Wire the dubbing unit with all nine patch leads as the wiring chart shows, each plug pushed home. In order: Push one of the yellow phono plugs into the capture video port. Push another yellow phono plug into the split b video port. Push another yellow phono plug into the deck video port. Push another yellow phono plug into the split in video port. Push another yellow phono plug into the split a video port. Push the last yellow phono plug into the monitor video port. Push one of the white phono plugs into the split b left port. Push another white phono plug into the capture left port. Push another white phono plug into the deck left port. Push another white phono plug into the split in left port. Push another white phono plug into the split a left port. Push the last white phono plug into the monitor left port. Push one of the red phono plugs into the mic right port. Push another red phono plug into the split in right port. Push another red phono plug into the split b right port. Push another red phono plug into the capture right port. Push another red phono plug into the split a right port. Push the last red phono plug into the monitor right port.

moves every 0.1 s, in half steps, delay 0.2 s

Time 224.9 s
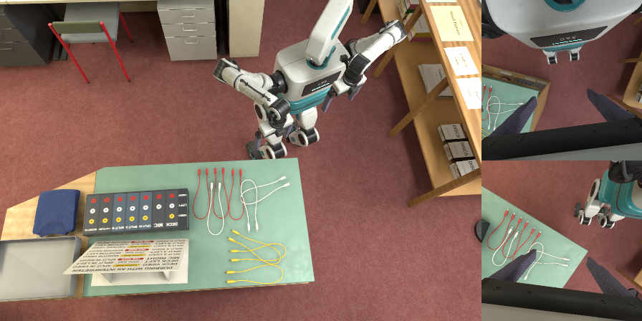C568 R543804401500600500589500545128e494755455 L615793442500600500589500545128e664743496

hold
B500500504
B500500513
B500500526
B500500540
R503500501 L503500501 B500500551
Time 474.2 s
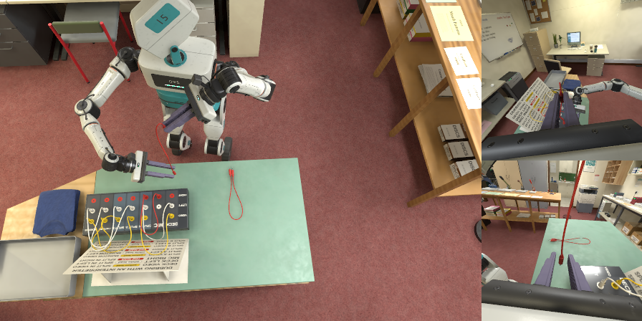C568 R437832374589547500498503400030e338808438 L445728376421550464459500591010e530754434

hold
R500500500500500500470
hold
hold
hold
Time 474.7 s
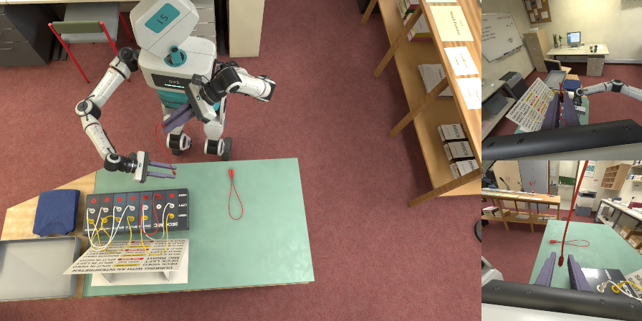C568 R437832374589546500498503400029e338808438 L445728376421550464459500591010e530754434

hold
hold
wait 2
R487496494500502500500 L490510492502498496500
R471492486500506500500 L477524484503498493500
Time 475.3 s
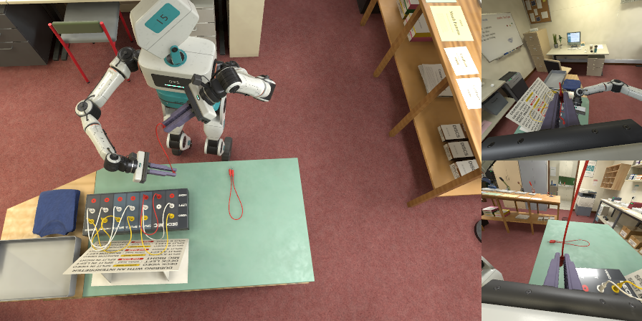C568 R437832374589546500498503400010e338808438 L445729376421550464459500591010e530754434

R446484473500510500500 L459542474505496489500
R429478465500514500500 L447558463507492486500
R420474459498518501500 L438566457509490482500
R416472457499518503500 L434568455509490482500
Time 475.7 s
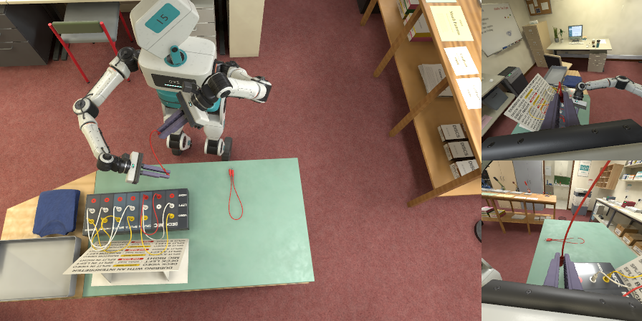C568 R424828368588546491489503401010e334807441 L435739369428559464455500589010e523753431

R414472457501518502500 L434570458509490482500
R414472457498518501500e480478513 L435570457509490482500
R417476459498518501500 L436570458509490484500
R419480460501520502500 L437572460507490488500
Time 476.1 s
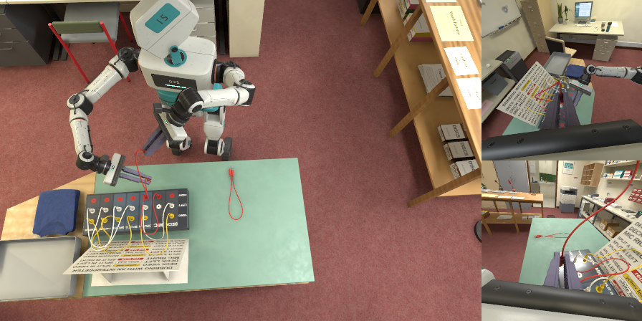C568 R405822358586547479475502403010e329803444 L421755360440572465449499586010e505752426

R428488464499518503500 L441576462503490493500
R435494467498518501500 L445582467499490498500
R440498468498518501500 L445584472497490502500
R441500469498520501500 L446584473496490505500
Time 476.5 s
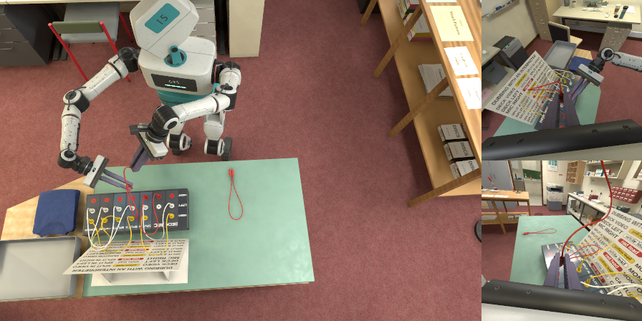C568 R390820351582547469463502407010e327800446 L409770353446575462443500582010e493757423

R441502469501520502500 L447584475497492507500e493528483
R441504469501518502500 L446584476497492507500
R444502470498518501500 L447586475496490505500
R442504471498518501500 L448586472495490503500
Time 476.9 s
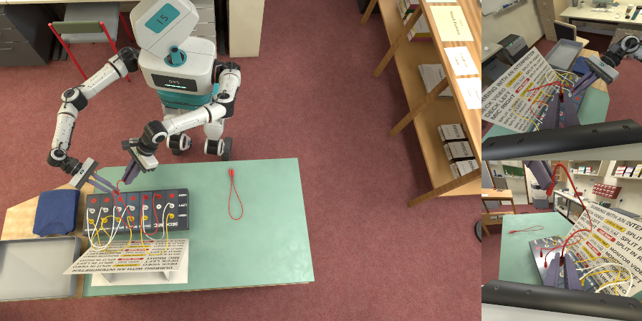C568 R377820344576548457451501413010e325800447 L397790347446572457437500578010e490764419

R441504472501518502500 L445584474496492505500
R440502470501518502500 L446584473494490506500
R443504473499518503500 L448586477494490506500
R449510481499518503500 L450582483493492507500
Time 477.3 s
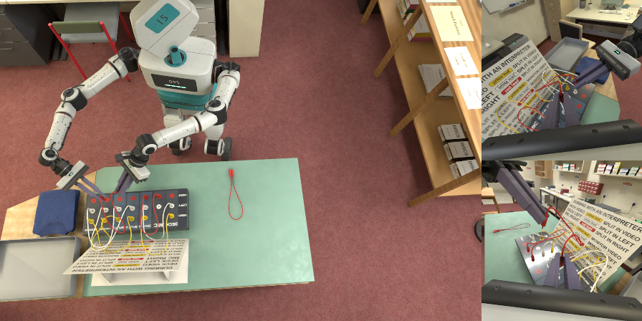C568 R364821338569549447439501421010e325799447 L385809341447569451432500573010e482773416

R463524503500514500500 L456578498488492511500
R481540525500508500500 L461572521484494513500
R494552538500504500500e453522553 L471564536484498513500e504498499
R504558545 L480560542486500514500e508500497
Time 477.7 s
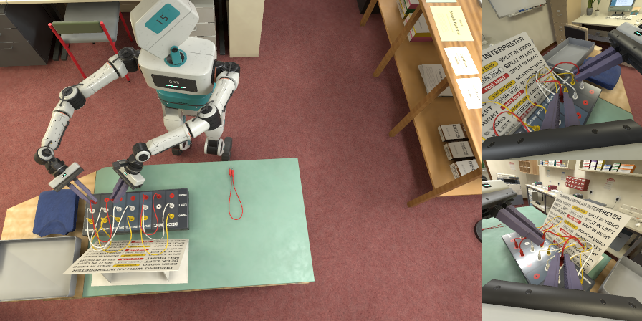C568 R356826338563550440431500428010e320802453 L374827341445561442428501569010e477778415

R508560541 L485558536490500514500e507516493
R506558527 L491556525494500509500
R503548515 L494546513496500505500
R502530506 L498528504
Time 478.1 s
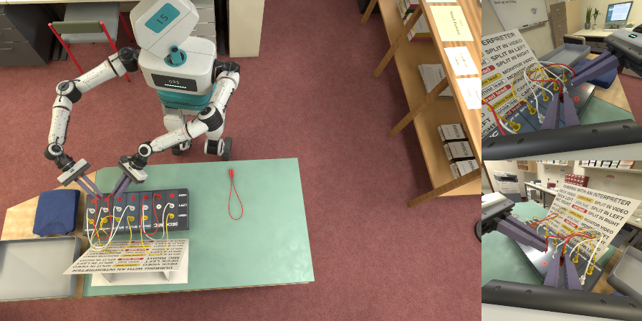C568 R357839346563549440431500428010e313807462 L371840349440551438428500569010e479782413

R501514502 L500514500
hold
hold
hold
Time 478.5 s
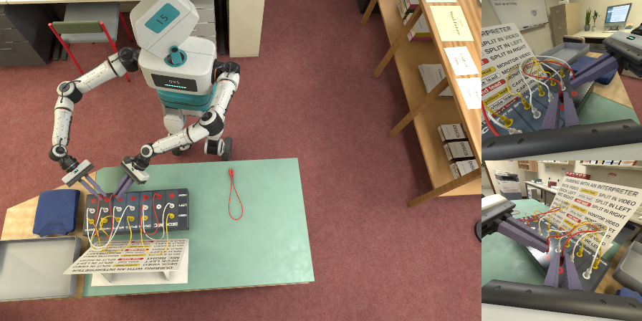C568 R357843347563549440431500428010e313809463 L370844349440550437428500569010e479786412

R500500500
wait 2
R502504499 L502504499498500501500
R502510499 L502508499
R501516497 L499514498497500502500
R499518498498500501500 L499516498
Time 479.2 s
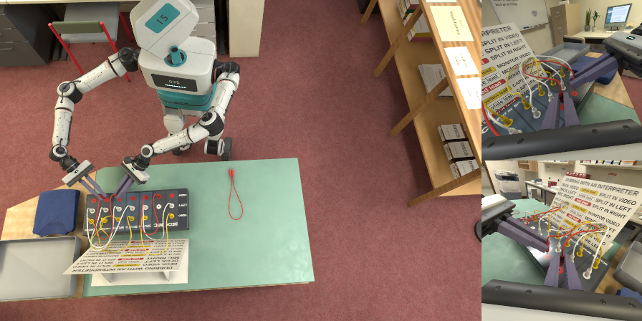C568 R357845347563550440431500428010e313809463 L371845349440549437428500569010e479787412

R500518500 L502518499498500501500
R500516500 L502516499
R500518500 L500520500
R500526500 L500522500e497512499
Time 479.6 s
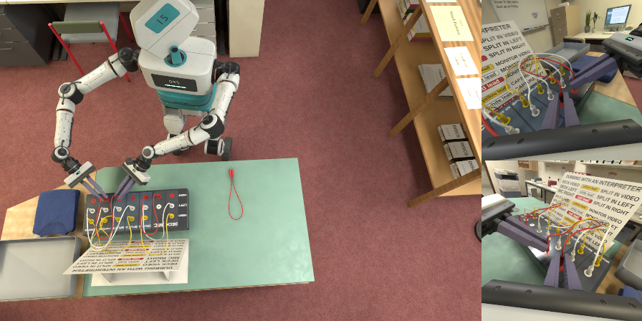C568 R357848347563549440431499428010e313811463 L370849349439547436428500569010e480792411

R500532500 L500530500e500514500
R502536499 L499536498e500520500
R501538497 L502536499e494518499
R501538497 L501538497e496512501
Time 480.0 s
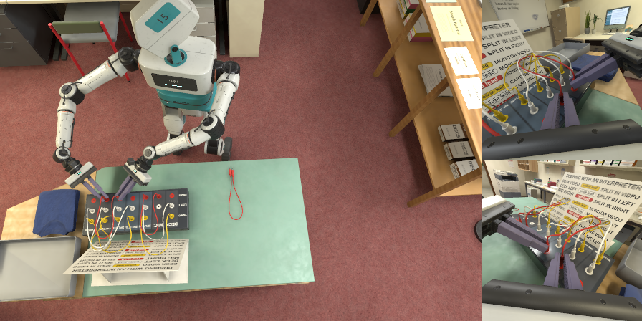C568 R357850347563548438430499428010e314813463 L371851349438545435428501569010e480795411

R502526499 L499524498e494500502
R502518499 L499516498e492490503
R502510499 L500508500
R502502499 L502500499
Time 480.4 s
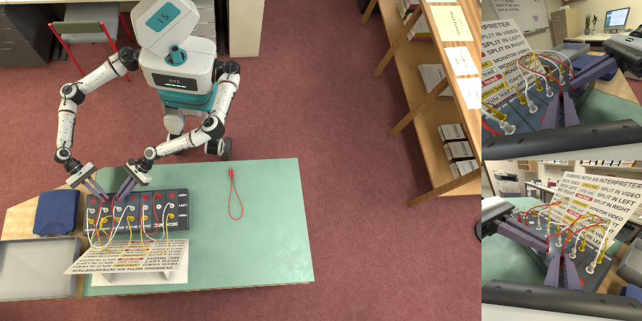C568 R357851347563548439431499428010e314813463 L370852349438545436428501569010e480795411

R500500500 L502498499
hold
hold
R500500500500500500516 L502498499500500500516
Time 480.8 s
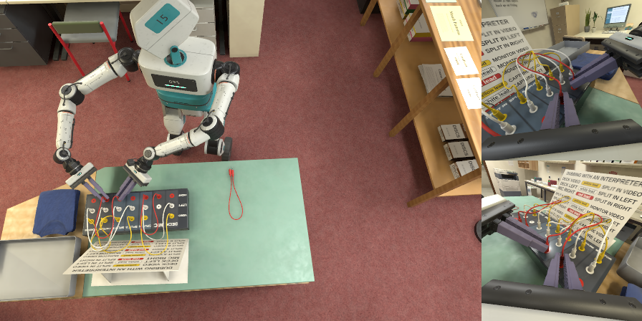C568 R357851347563549440431500428010e314813463 L370852349439547437428500569010e479793411

hold
hold
hold
L500500500
hold
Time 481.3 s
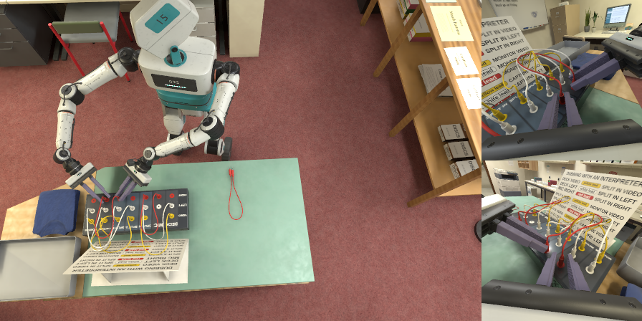C568 R357851347563549440431500428026e314813463 L371851349439547436428500569026e480793411

R497496502 L502498506
R491492508 L511492512
R481480518 L520480520502498499500
R473466525 L529464529504496495500
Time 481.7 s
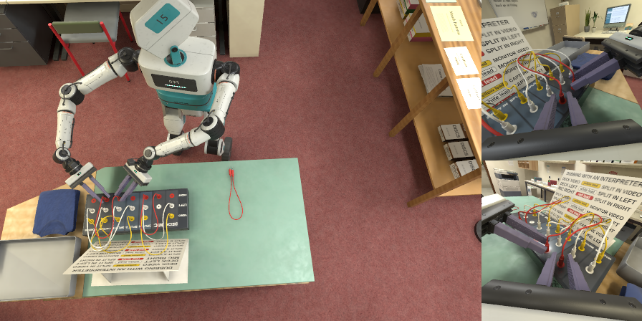C568 R356850348563549440431500428026e313812463 L372851350439547437428500569026e481792411

R471448529 L529444529509494492500e513424513
R476430525 L525426524516490487500
R481420518 L528420520521486481500
R484418513 L534424518524484479500
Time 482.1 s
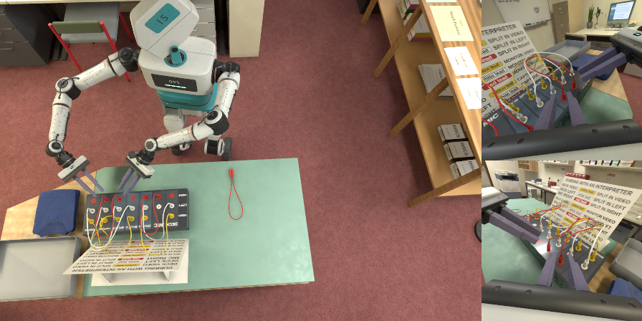C568 R350839353563549439431499428026e309808469 L378839356445555437424500565026e484777414

R489430509 L548442518527484480500
R494450506 L571472520528484481500
R499472503 L590498520528482481500
R500490500 L601512519528482481500
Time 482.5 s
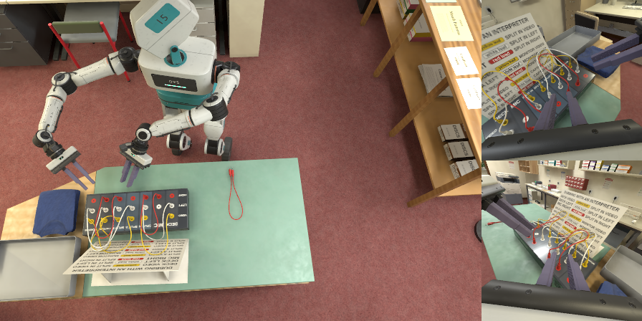C568 R348824356563549440431499428026e308802471 L389826360462574444417500556026e486765419

L609520519529482483500
L611522520529482486500
L611522520529482486500
L611520520532482486500
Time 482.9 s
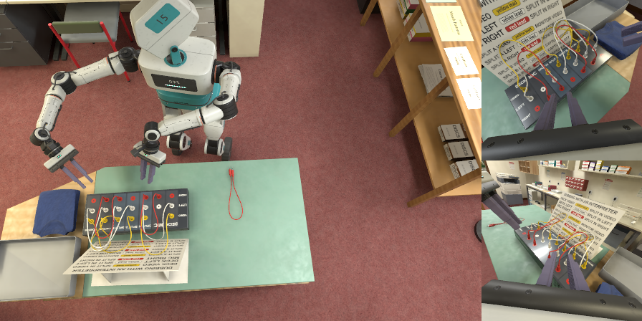C568 R348823356563549440431500428026e308802471 L416830365481589459410500543026e497763419

L610520521532482486500e547504502
L610522521532482486500e545504503
L609522524533482488500
L609524526532482491500
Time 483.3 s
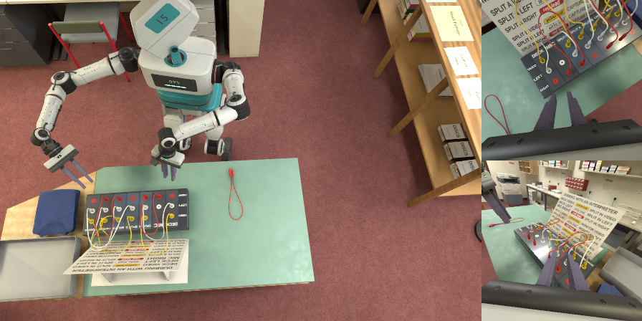C568 R347823356563549440431500428026e308802471 L440834370493598480405500531026e509764419

L608524525532482491500
L606524526532482491500
L604524527533482492500
L604524527533482492500
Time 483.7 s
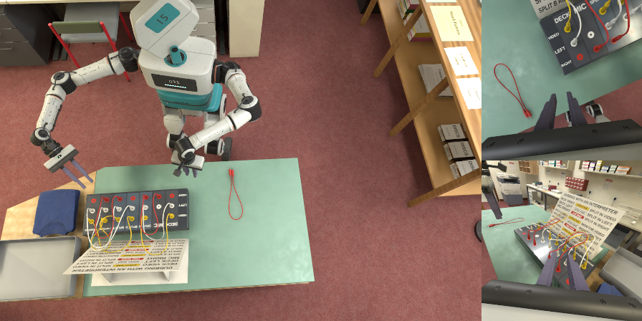C568 R348823356563549440431500428026e308802471 L460839376500600501402499519026e521769420

L603522528533482495500
L601522529533484495500e538522511
L597520527532484498500
L591520526531484499500
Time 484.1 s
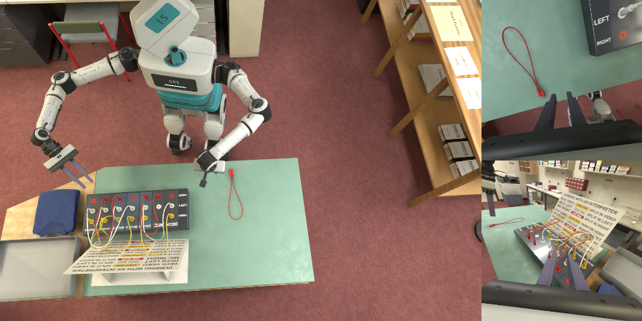C568 R348823356563549440431500428026e308802471 L483844382501596526400500506026e531775422

L576524521528486498500
L550528515523488499500
L527526508516492499500
L511520505509496499500
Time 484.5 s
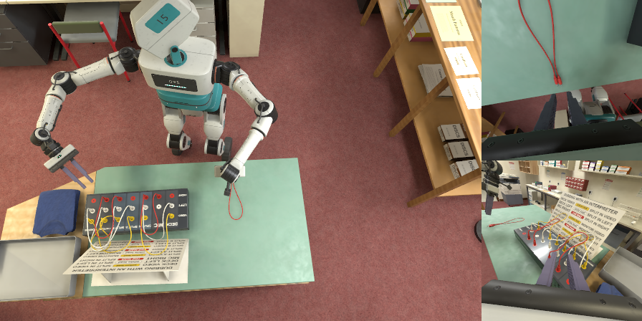C568 R348823356563549440431500428026e308802471 L500850387496588548400499494026e536781422

L501512502
L498504501
hold
L500500500500500500500
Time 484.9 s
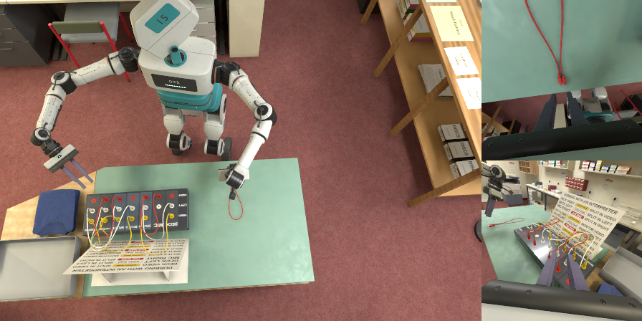C568 R348823356563549440431500428026e308802471 L501852387496587550400500493026e535783421

hold
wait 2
L501508512
L500518526500500500496
L499534542
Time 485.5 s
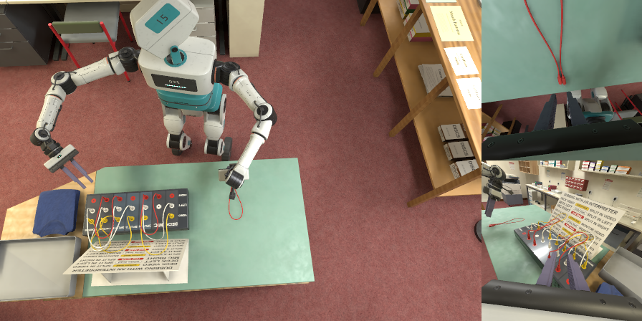C568 R347823356563549440431500428026e308802471 L501853388496587550400500493026e536783422

L498548552500498500500
L499556546
L501554531e514512507
L501542509
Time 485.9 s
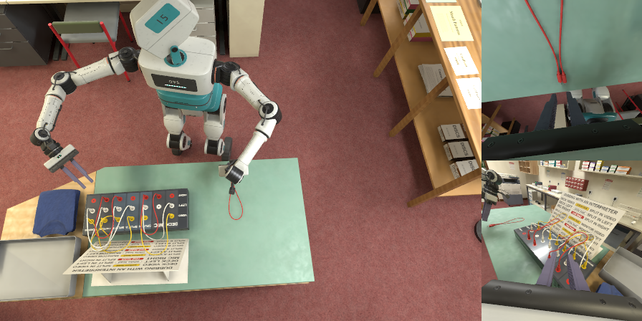C568 R348823356563549440431500428026e308802471 L501862398496587550400500492022e543786426

L501526490
L501512480
L503504472
L502500467
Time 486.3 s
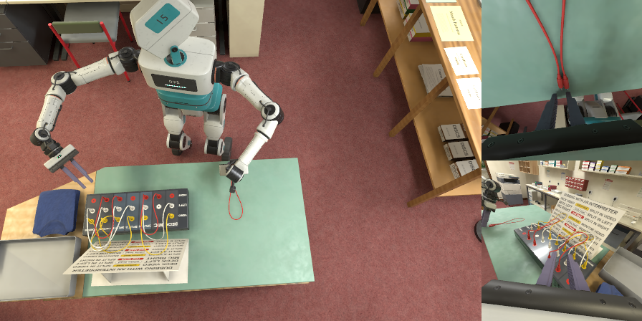C568 R348823356563549440431500428026e308802471 L501869397496586550400500492022e542788424

L501500466
L502500467
L504500466
L502500467
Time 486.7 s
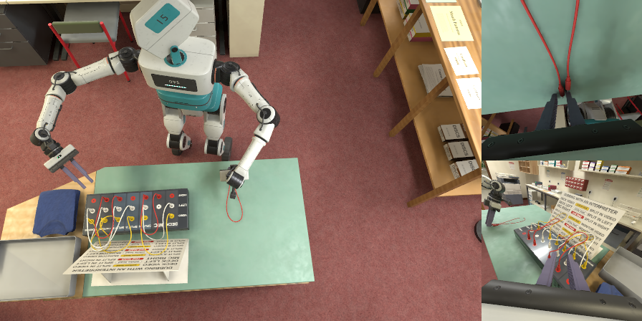C568 R348823356563549440431500428026e308802471 L501869391496586550400500492022e537790421

L501502473
L502500484
hold
L501502509
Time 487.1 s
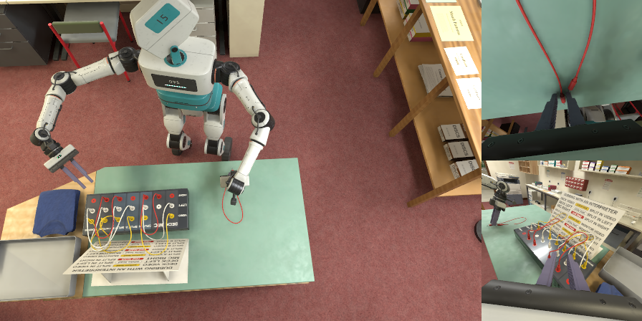C568 R347823356563549440431500428026e308802471 L502869384496586550400500492022e532791418

L499502517
L500502514
L498502508
hold
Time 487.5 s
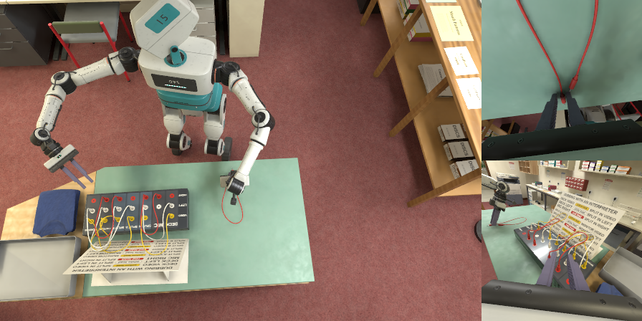C568 R348823356563549440431500428026e308802471 L502869387496587550400500492022e535791419

hold
L500500500500500500478
hold
hold
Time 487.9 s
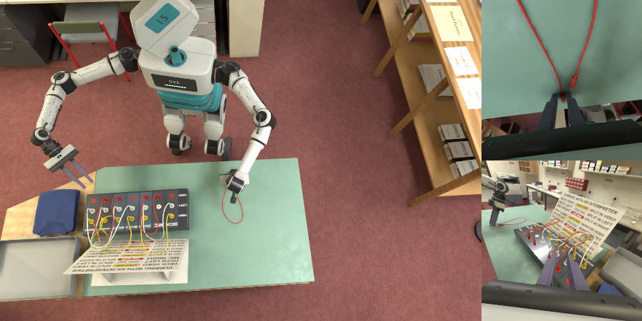C568 R348823356563549440431500428026e308802471 L502869387496587550400500492022e535791419

hold
hold
hold
hold
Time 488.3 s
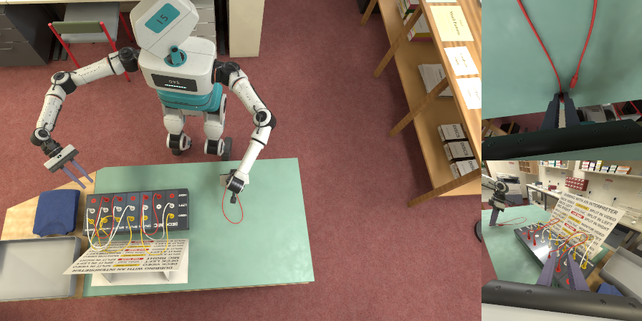C568 R348823356563549440431500428026e308802471 L502869387496587550400500492010e535791419

hold
L500492500
L500480500
L498466501
L495458503497502499500
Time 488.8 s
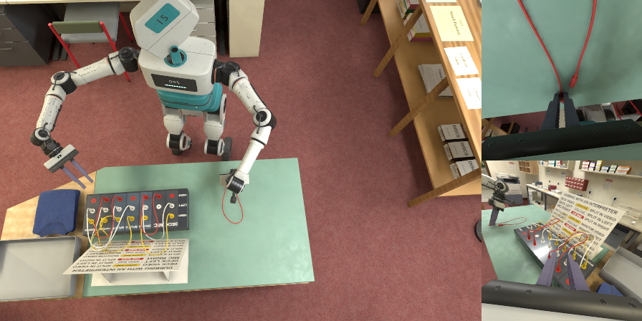C568 R348823356563549440431500428026e308802471 L502867387496587550400500492010e535790420

L489450502493506500500
L483444504490508499500
L479440504490510499500
L477438505488510501500e503458515
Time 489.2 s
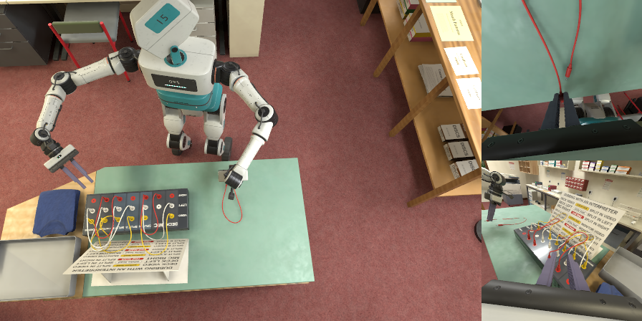C568 R348823356563549440431500428026e308802471 L499855388499590544400500497010e537784422

L477434505486512500500
L474430505484512501500
L468426507482514502500
L464422507479518502500
